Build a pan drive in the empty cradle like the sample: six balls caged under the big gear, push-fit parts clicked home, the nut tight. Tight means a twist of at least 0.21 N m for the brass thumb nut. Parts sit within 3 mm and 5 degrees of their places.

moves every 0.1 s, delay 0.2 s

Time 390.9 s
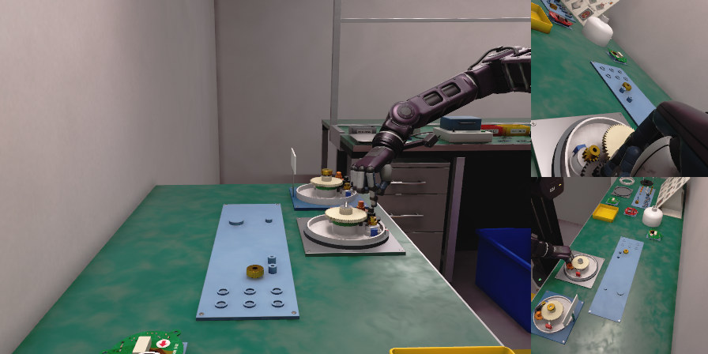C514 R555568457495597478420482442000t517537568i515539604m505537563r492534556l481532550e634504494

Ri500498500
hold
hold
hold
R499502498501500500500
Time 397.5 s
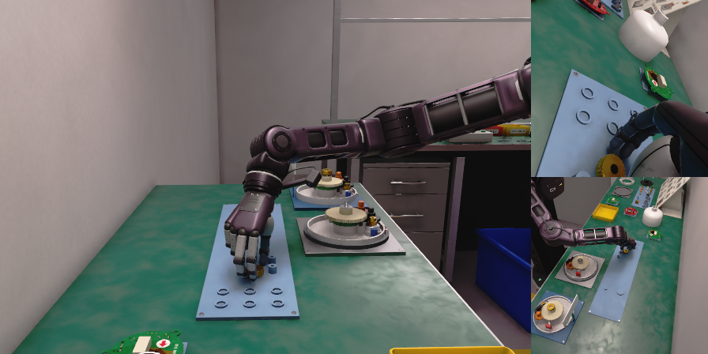C514 R497579408500600500459500409037t512514604i520564606m505564605r492534555l482533550e565533457

Rt500505500i500494500m500495500
hold
Rt500505500i500494499m500495500
Rt500504500i500493499m500495500
Rt500504500i500494500m500495500
Rt500504500m500495500
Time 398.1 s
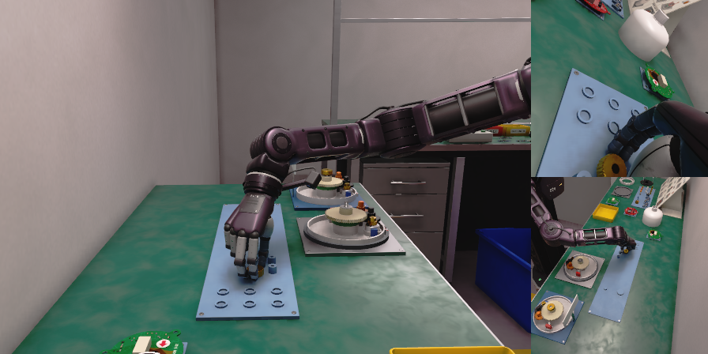C514 R497580408500600500459500409027t512519604i520558605m505559605r492534555l482533550e565533457

Rt500501500i500501500m500499500
Rt501506499i500499499m500499499r500500499l501500499
Rt501511497i500496498m500497498r500500497l501500498
Rt501511497m500496498
Rt501511497i499494498m500494498l501500498
Rt501510498i499494499r500500498l500500498
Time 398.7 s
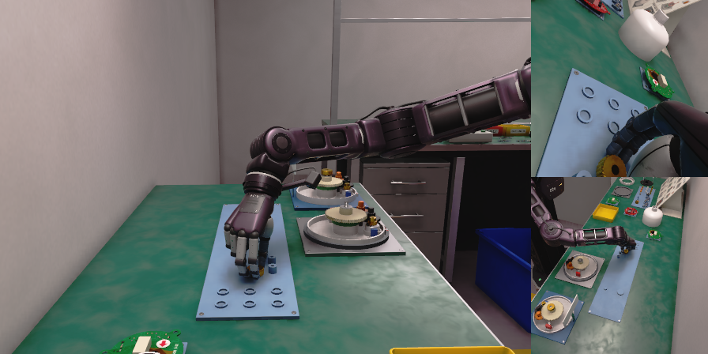C514 R497580408500600500459500409022t513521604i520555605m505557605r492534554l482533549e565533457

Rr500500498
Rr500500498l500500498
hold
Ri499495499r500500498l500501498
hold
hold
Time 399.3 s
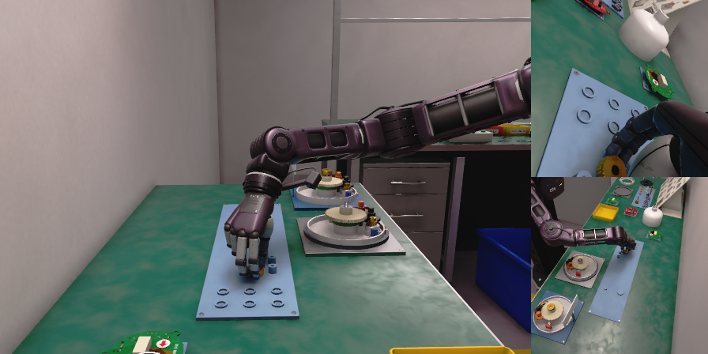C514 R497580408500600500459500409021t513521604i520554605m506556605r492533551l482533546e565533457

R502499499r500501498l500501498
hold
hold
hold
R501491500500499500500r499501499
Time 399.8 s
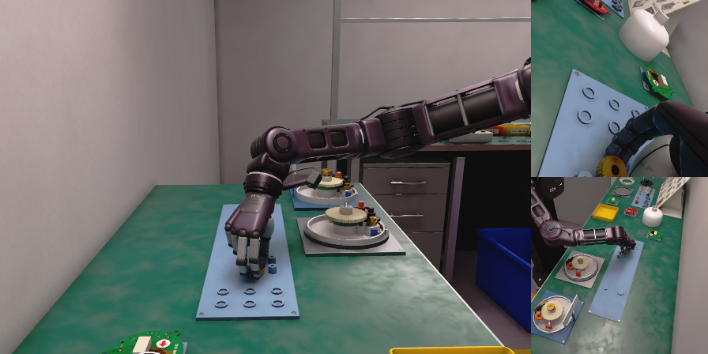C514 R498579408500600500459500409021t513521604i520554605m506556605r492534548l482535543e566533457

R503482502500498500500
R510473509500495500500
R518470517500493500500
R526470526501492500500
R532474531501492500500e522484533
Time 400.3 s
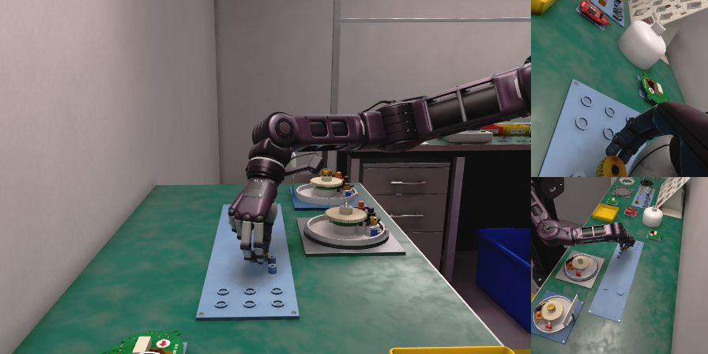C514 R500572410500600500463499407021t513521604i520554605m506556605r491535547l482535543e566531459

R537480536500491499500e528482536
R538485537500491499500e531479535
R538489538500491499500e533481532
R538492538500491499500e535481529
R539494539500490499500e537484526
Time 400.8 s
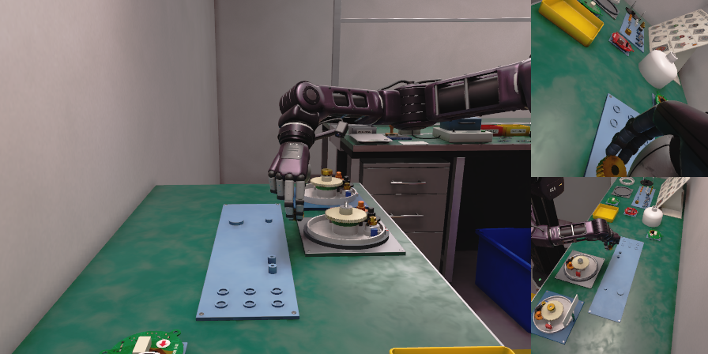C514 R517561427499600500477500403021t513521604i520554605m506556605r491535547l482535543e578523475

R539495539500490499500e537482523
R537498536500491499500e536486519
R533499532500493500500e532488515
R526502524500494499500e524492510
R517504516500496499500e516494506
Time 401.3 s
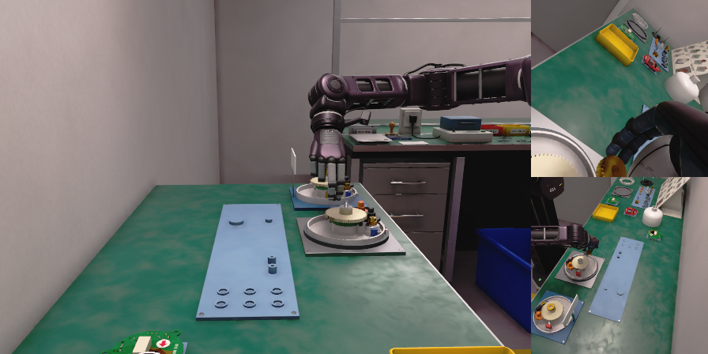C514 R535559446500600500492500400021t513521604i520554605m506556605r491535547l482535543e596514488

R508503508e506499502
Re504500501
hold
hold
R500500499
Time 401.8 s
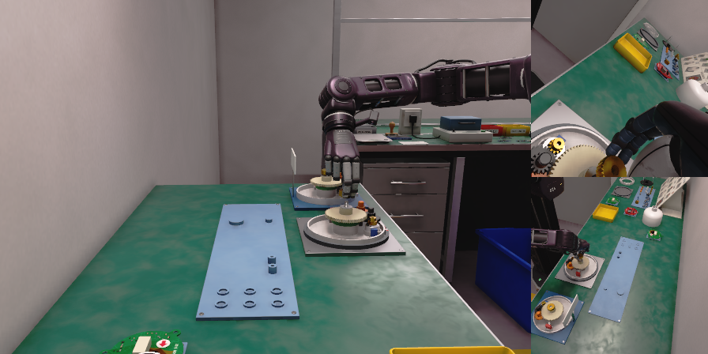C514 R541560453500600500497500400021t513521604i520554605m506556605r491535547l482535543e603512491

R501502499
R502503499
R502503499
hold
R500502499
R500503499
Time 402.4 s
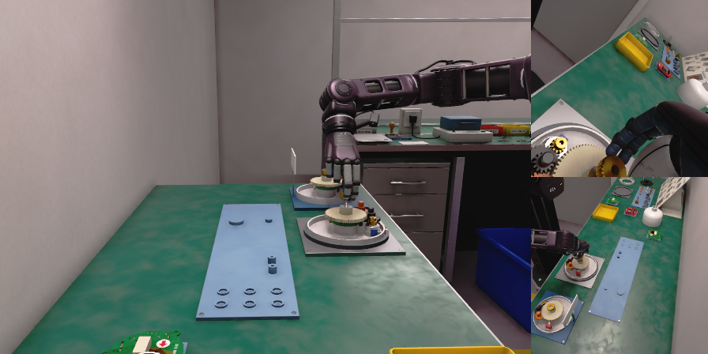C514 R542562453500600500497500400021t513521604i520554605m506556605r491535547l482535543e603512491

R500504499
R501504499i499494498m500496499r500501500
R501505499
R500504499
R500502499
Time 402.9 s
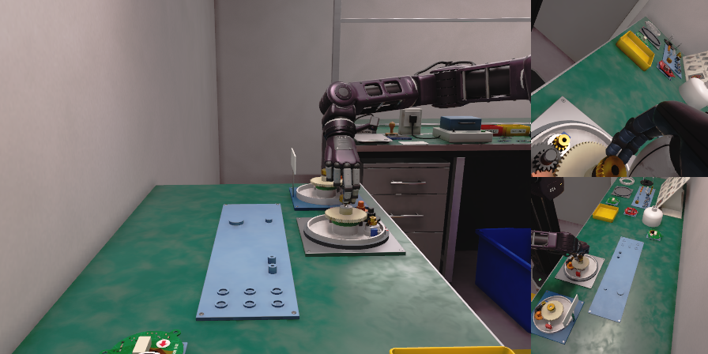C514 R542564453500600500497500400021t513521604i520554605m506556605r491535547l482535543e603513490

R500499499
hold
hold
hold
hold
hold
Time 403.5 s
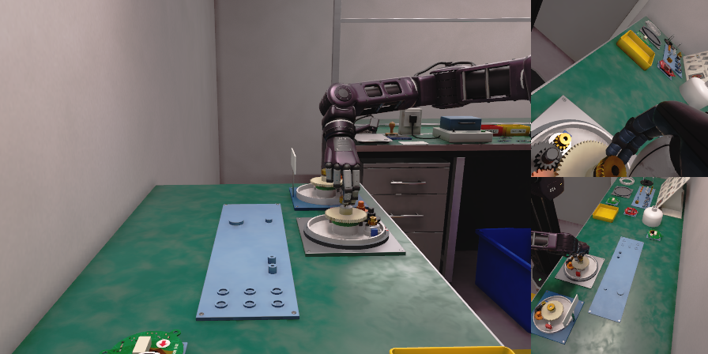C514 R542564453500600500497500400021t513521605i520554605m506556605r491536547l482535543e603513490

R500500499501517500500
R500500499501535501500
R501500499500545501500
R500500500499546501500
R500500500500546500500
R500500500500546500500
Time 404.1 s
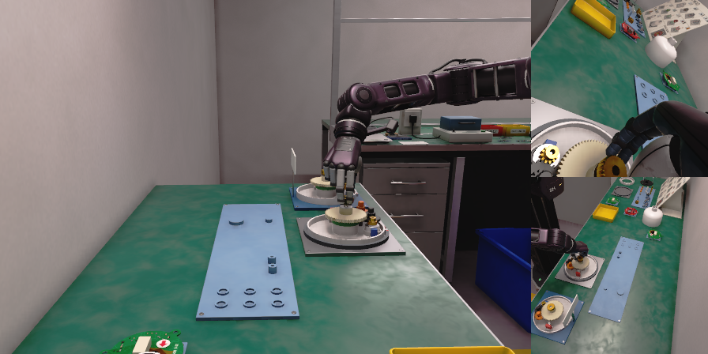C514 R542564453500600500453500412021t512521604i520554605m506556605r491536547l482535543e611512493

R500500499500546500500
R501500499500546500500t503511498m499495499
R500500499500546500500
R500500500500547501500
R500500500500547501500
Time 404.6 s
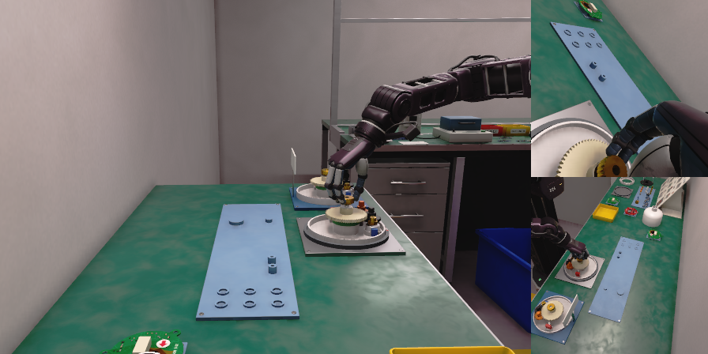C514 R542564453500600501404500472021t512522604i520554605m505557606r491536547l482535543e620510494

R500500500500544501500t502507498i499495498m500495498e475507496
R500500500500529500500t500502499i500498499m500498499
R500500500500513500500t499499500i500501500m500501500
Rt500497500i500503500m500504500
Rt500496500i500505500m500505500
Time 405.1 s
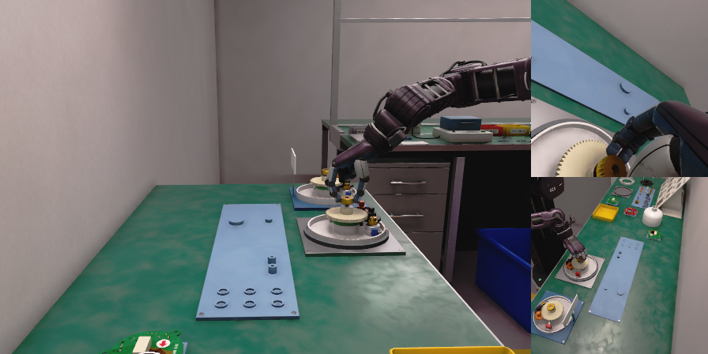C514 R541564453499600500407499537023t512521604i520555605m505557606r491536547l482535543e612513493

hold
Ri500503500r500499501l500500501
Rr500498503l501498502
Rt501500500m500499500r500499505l500498504
Rr500499504l500499503
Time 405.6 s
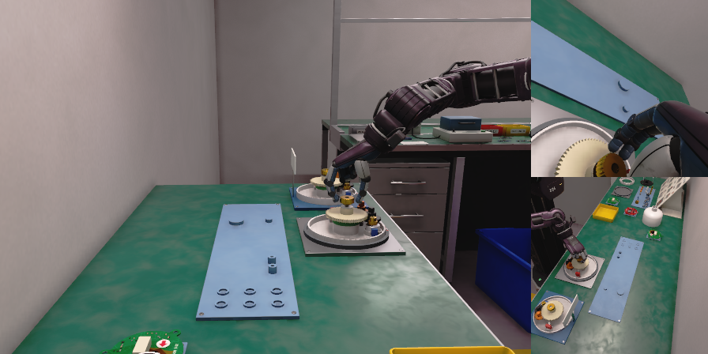C514 R542564453499600500407499537032t512517604i520561605m505562606r491535548l482534544e612513493

Rl500500502
Rr500500502l501500501
Rl501500501
Rr500500502l500500501
Rr500500502l500500501
R500501499500500499500l500500501
R501501498500489499500r500500502l500500501
R501501498500469499500r500500501l500500501
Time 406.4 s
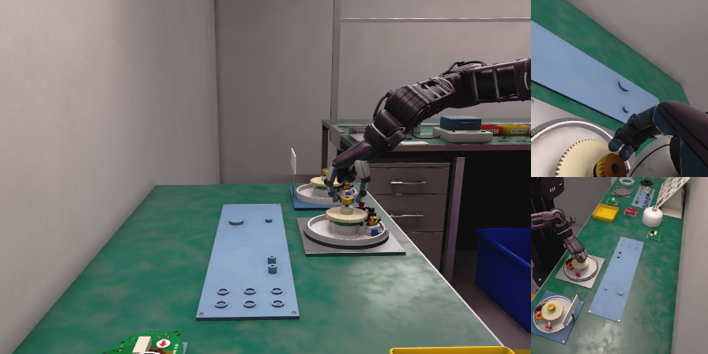C514 R542564453499600500407499537031t513517604i520561605m505561606r492534554l482533548e612513493

R501500499500454499500l500500501
R501500500500449500500l501500501
R500499500499450501500
R499499500499452501500
R498499499500453501500
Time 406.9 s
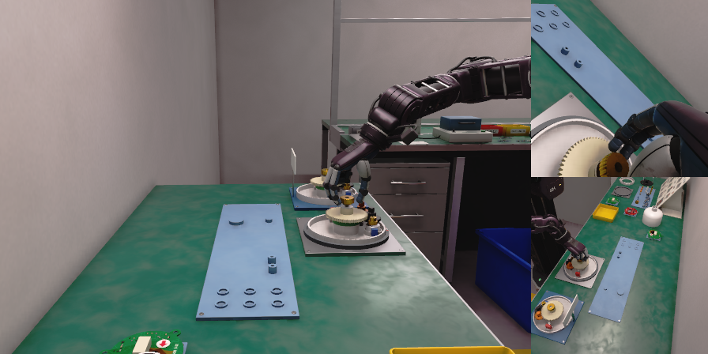C514 R542565453502600501401502484031t513517604i520561605m505561606r492534555l482533549e619510494

R499499499500450500500
R500499499500447500500t500505500i500496500m500494500
R500499498499446500500
R500499498499449500500t500505500i500496500e463507491
R500499498500464500500t500502500i499500500m500499499
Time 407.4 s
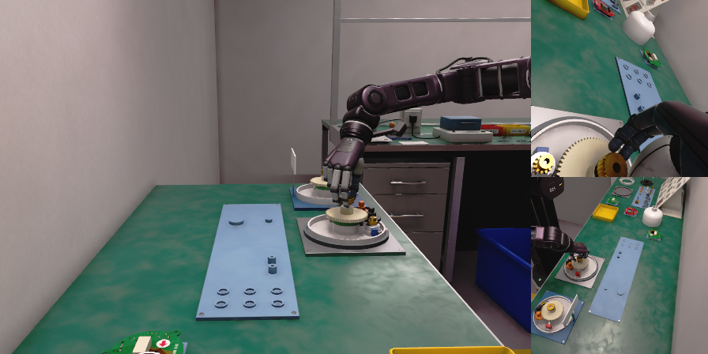C514 R542565453501600501448501415029t513518604i520560605m505560606r492534556l482533550e614511493

R500499498500485500500t500506498i499499499m500498498r500500499l500500499
R501500498501515500500t500509497i499498499m500497498r500500497l500500498
R501500499501539500500t500504499i500499500m500498499
R502500499501551500500l500500498
R501499499500554501500t501504500r500500498l500500498
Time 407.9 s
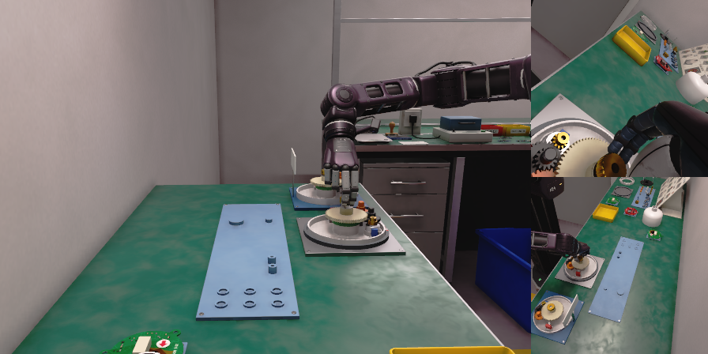C514 R541565453501600500487500401023t513521604i519557604m505556605r492534554l482533549e605513491

R501499499500552501500t502505499m500496499r500500498
R501500499500549501500t502507499i500498500r500500498l501501498
R501500498500548500500t502508498i500497499m500494498r500500498
R500500498500549500500r500500498l500501498
R500500499500551500500r500500498
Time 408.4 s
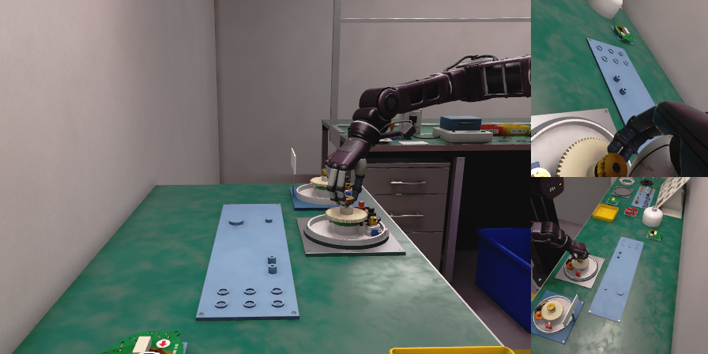C514 R542565453501600501415501447023t513522604i520557605m506557605r492534551l482533546e620509494

R500500499500552501500r500501498e477507496
R500499499500544501500t501503499i500499500m499497499r500500499
R500499499501527501500t500499500i500499500m500499500r500500501l500500501
R500499499501500500500t500498500i500502500m500502500
R500500499500471499500t500498500i500503500m500503500
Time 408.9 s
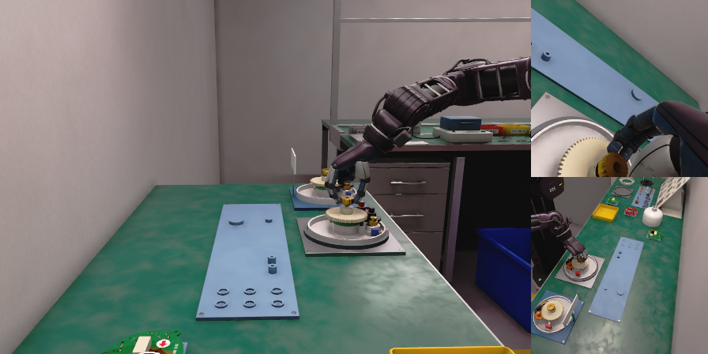C514 R542565453500600500404500527022t513522604i520557605m506558605r492534548l482534544e614512493

R501500500500454499500m500502500
R501499501500449500500t500499500i500501500
R500499500500451500500t500499500m500501500r500500502l500500501
R499499499499452500500
R499499499499452500500t500498500i500501500r500500503l500500501
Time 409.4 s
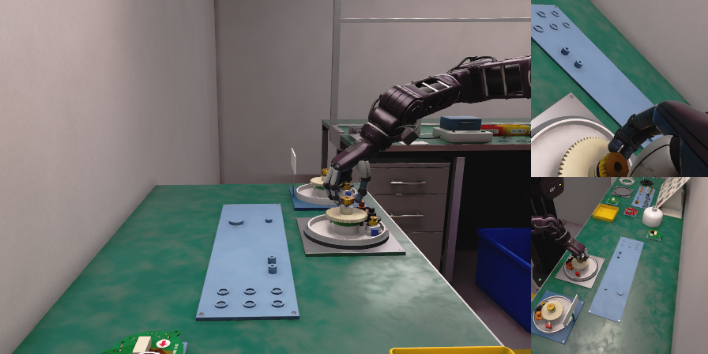C514 R542565453501600501401501484027t513520604i520560605m506560605r492534550l482534545e619510494

R499499499500450501500r500500503l500500501
R499499499500447501500t500504500i500497500m500495500r500500504l501499504
R500500498499446500500t500504500e467505494
R500500498499448500500m500495500
R500499498500464500500t500500501i500501500m500500499
